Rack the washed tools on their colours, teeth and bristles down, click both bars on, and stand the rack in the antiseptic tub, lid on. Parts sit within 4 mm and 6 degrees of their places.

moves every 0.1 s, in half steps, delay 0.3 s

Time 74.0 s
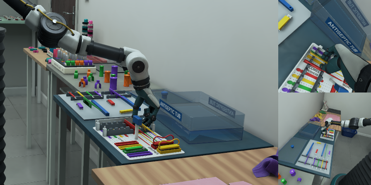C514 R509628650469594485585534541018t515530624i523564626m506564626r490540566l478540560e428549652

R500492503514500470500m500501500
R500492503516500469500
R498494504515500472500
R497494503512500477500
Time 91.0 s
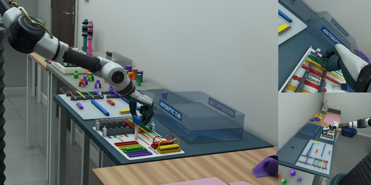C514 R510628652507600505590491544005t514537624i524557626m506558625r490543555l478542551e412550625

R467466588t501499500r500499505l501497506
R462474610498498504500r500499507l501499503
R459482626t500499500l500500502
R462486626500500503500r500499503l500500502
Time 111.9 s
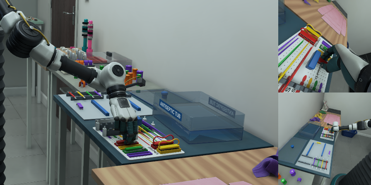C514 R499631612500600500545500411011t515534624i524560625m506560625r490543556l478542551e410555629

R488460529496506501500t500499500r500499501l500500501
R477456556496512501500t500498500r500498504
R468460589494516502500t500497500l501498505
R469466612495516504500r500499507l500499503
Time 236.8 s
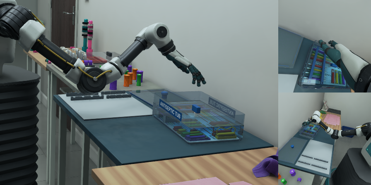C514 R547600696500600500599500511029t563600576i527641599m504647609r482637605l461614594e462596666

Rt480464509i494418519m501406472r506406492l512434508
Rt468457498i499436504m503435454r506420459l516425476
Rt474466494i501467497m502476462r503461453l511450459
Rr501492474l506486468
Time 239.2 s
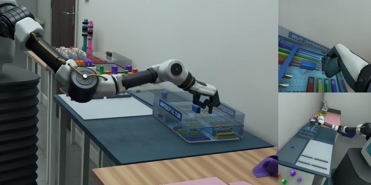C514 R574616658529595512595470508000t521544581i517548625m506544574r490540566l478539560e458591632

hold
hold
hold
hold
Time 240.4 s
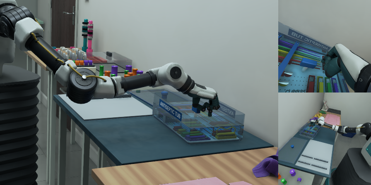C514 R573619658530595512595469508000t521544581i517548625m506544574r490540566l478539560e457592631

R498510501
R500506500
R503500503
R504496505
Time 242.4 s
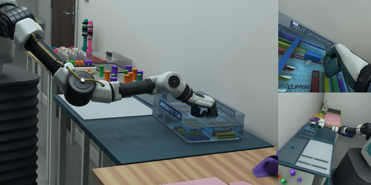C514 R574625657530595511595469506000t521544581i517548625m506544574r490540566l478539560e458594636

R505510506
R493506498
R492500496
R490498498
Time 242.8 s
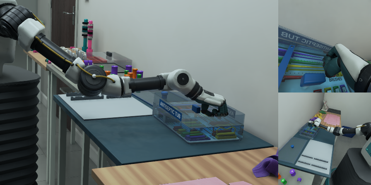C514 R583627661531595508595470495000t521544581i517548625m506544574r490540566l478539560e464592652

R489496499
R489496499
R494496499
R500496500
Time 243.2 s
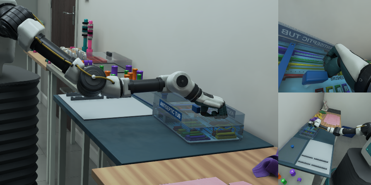C514 R582627661531595508595469495000t521544581i517548625m506544574r490540566l478539560e464593651

R505496503
R509494505
R511494507
R507496505
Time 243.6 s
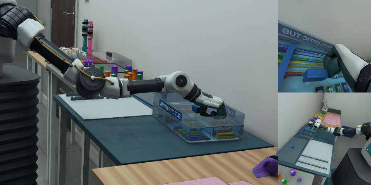C514 R582628661531595508595469495000t521544581i517548625m506544574r490540566l478539560e464593651

hold
R497494500
R493490498
R489482496
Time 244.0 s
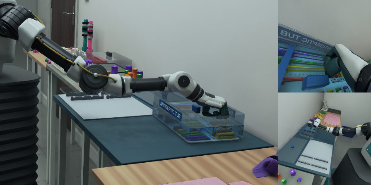C514 R584627662531595508595469495000t521544581i517547624m506544574r490540566l478539560e465590654

R486464496
R489440499
R492422499
R490410498
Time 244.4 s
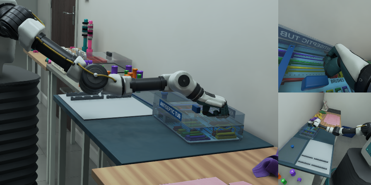C514 R584626661531595507595469495000t521544581i517548624m506544574r490540566l478539560e465591652

R487414497
R486426496
R487452497
hold
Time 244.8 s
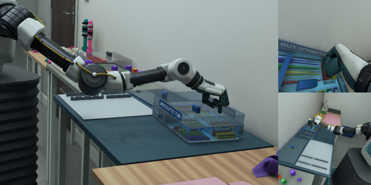C514 R582611661531595507595469495000t521544581i517548624m506544574r490540566l478539560e465589647

hold
R497496500
hold
hold
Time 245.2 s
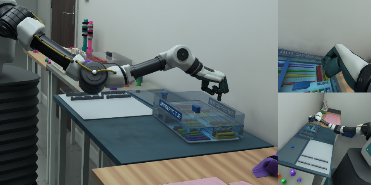C514 R581604661531595507595469495000t521544581i517548624m506544574r490540566l478539560e466587645

hold
hold
hold
R494496499
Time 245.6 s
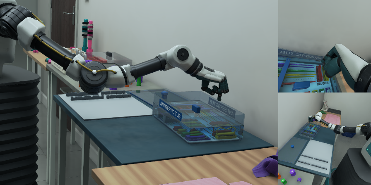C514 R581603661531595508595469495000t521544581i517548624m506544574r490540566l478539560e466587645

hold
hold
R497494500
hold
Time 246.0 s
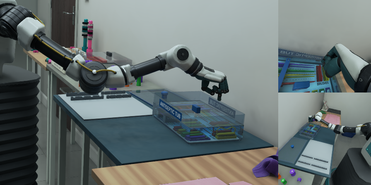C514 R581604660531595508595469495000t521544581i517548624m506544574r490540566l478539560e465588645

R496496501
R490508498500498500500
R485522494500494500500
R475544489500488500500
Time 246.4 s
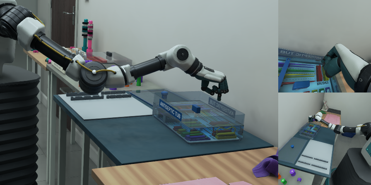C514 R581603660531595508595469495000t521544581i517548624m506544574r490540566l478539560e466587645

R467560489500484500500
R467564489500484500500
R472558492500488500500
R483548496500492500500
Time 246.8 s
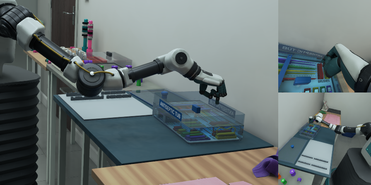C514 R578610659531595509595469500000t521544581i517548624m506544574r490540566l478539560e461591637

R492540499
R497530500
R497522500
R498512501
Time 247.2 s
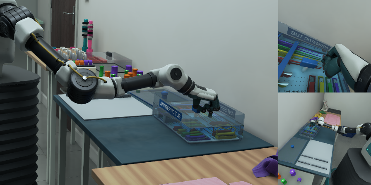C514 R574622658530595511595469507000t521544581i517548624m506544574r490540566l478539560e457593633

R500506503
R503500503
hold
R501496502
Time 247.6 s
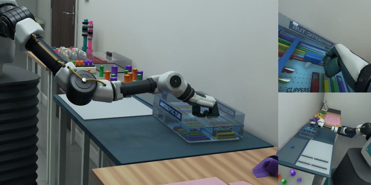C514 R574627658530595511595469507000t521544581i517548624m506544574r490540566l478539560e457595635

hold
hold
hold
hold
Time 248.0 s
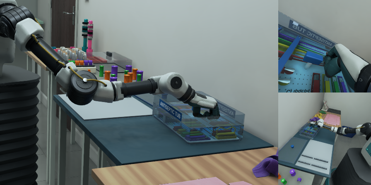C514 R575627658530595511595469507000t521544581i517547624m506544574r490540566l478539560e458595636

hold
R494494499i500502501
R493494498
R490486498
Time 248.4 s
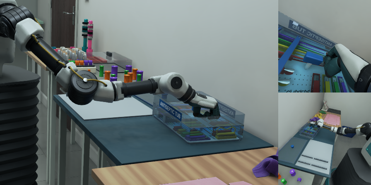C514 R575627658530595511595469507000t521544581i517547624m506544574r490540566l478539560e458595636

R490476498i499500500
R492454496
R494436499
R496416501
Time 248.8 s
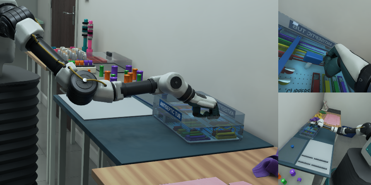C514 R574626658530595511595469507000t521544581i517548625m506544574r490540566l478539560e457594634

R496408501
R497418500
R500436500
R501462502
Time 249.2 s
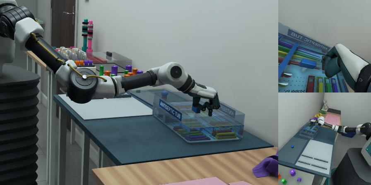C514 R573613658530595511595469507000t521544581i517548625m506544574r490540566l478539560e459589630

hold
hold
hold
hold
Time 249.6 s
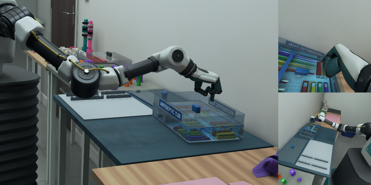C514 R574603658530595511595469507000t521544581i517548625m506544574r490540566l478539560e461586630

hold
Rt500500508i499509502m500500504
Rt498492529i500524505m499502521
Rt496467542i503545503m499522542
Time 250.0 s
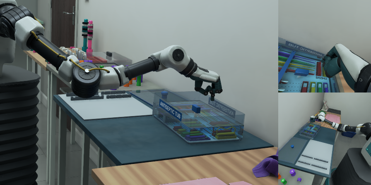C514 R574603658530595511595469507000t521544581i517548625m506544574r490540566l478539560e461586630

Rt495449532i504547498m500555543l501500500
Rt497456513i506533495m501552526
Rt498474500i505518496m501538507
Rt499489498m501517500
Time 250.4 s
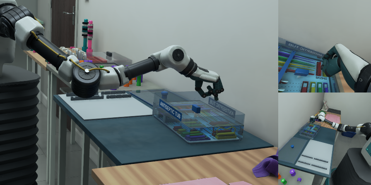C514 R574603658530595511595469507027t518525619i518581629m505555610r490540566l478539560e461586630

hold
Rt500501500i501500500m500499500
R494494508t500512501i500488501m500488500
R490494522498498501500t500513501
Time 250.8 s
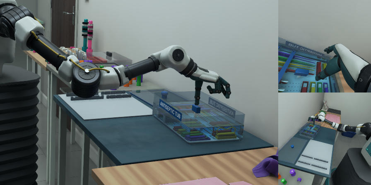C514 R574603658530595511595469507096t515489623i524604625m506605626r490540566l478539560e461586630

R482492544498496504500t500513500i500490499m500489499
R476492567496492508500t500512500i500492499m500488500
R467490595496490511500t500513500i500490500m500488500
R463494617496486511500t500514500i500488500m500488500
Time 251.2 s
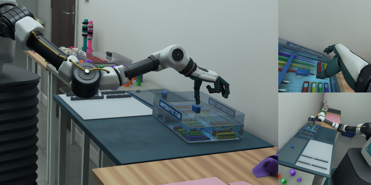C514 R573603661529595511595470508078t515500624i524592626m506595625r490540566l478539560e461588633

R457496630495484512500t500511500i500488500m500488500
R455498634493482511500t500502500i500499500m500498500
R454500635493482511500t501508499i499497499m500496499r500501498l501501498
R455504634493482511500t500501500i500498500m500498500r500501500l501500500
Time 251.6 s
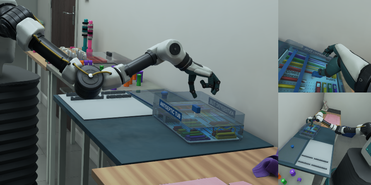C514 R567603680521597511596477516048t515516624i524579626m506580625r490540566l478539560e463593649

R454508632493480511500t500507499i500493499m500494499r500500499l500500499
R456512631495480509500t500498500i500501500m500501500r500500501l500500501
R456516631494478508500t500506499i500498500m500498500r500500499l500500499
R454518632494478508500t500497501i500500501m500501501r500500501l500500501
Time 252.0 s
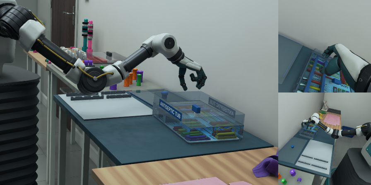C514 R558604707512599508595486529038t515522624i523575625m506574625r490541565l479539559e462595672

R454522632492478506500
R456528631492478506500
R459532620494478505500
R464532606495478504500
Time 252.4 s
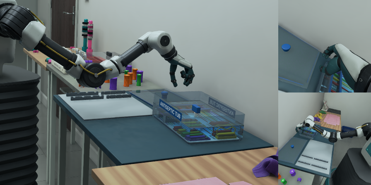C514 R549608733505600505590493544035t515523624i524573626m506573625r490540566l478539559e458592692

R470532583497482503500
R475530563498486501500
R482526544500492500500
R486522527500494500500
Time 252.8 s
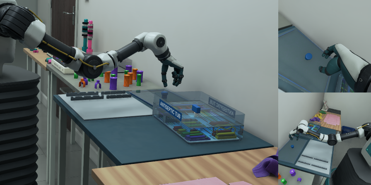C514 R542615756501600501582499557038t515521625i523573626m506574625r490540566l478539560e454587706

R493512511
R495504504
hold
hold
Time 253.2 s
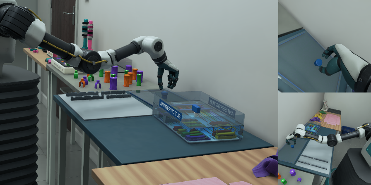C514 R539621765500600500579500562038t515521625i523573626m506574625r490540566l478539560e453585709

hold
R497504500
R496514498
R493524498
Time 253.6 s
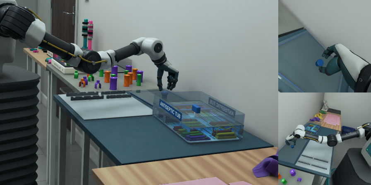C514 R539621765500600500579499562038t515521625i523573626m506574625r490540566l478539560e452585709

R494528499
R494526499
R497520500
R497510500
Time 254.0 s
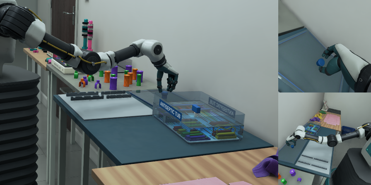C514 R539625765500600500579499562038t515521625i523573626m506574625r490540566l478539560e452587709

R497504500
hold
hold
hold
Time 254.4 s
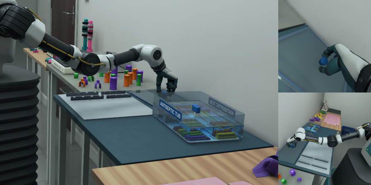C514 R539629765500600500579500562038t515521625i523573626m506574625r490540566l478539560e452587709

R497498500t500506500i500494500m500495500
hold
Rt500506500i500493500m500495500
Rt500505500i500493500m500495500
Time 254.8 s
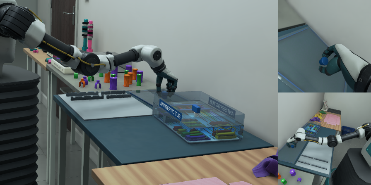C514 R539629765500600500579499562037t515521625i523573626m506573625r490540566l478539560e451587708

Rt500505500i500493500m500495500
Rt500500499i500493500m500495500
Ri500498499m500495500
Rm500495500
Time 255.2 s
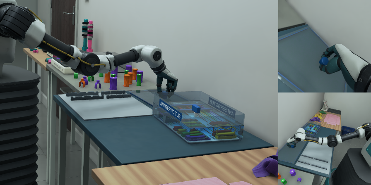C514 R539630765500600500579499562022t515528625i524564626m506566626r490540566l478539560e451587708

R496486498t500501500m500494500
R496472498t500503499i500497499m500499499
R497452497497500500500t500509498i499494499m500498498r500500498l501500498
R498432494496500498500t501514497i499493498m500496497r500500497
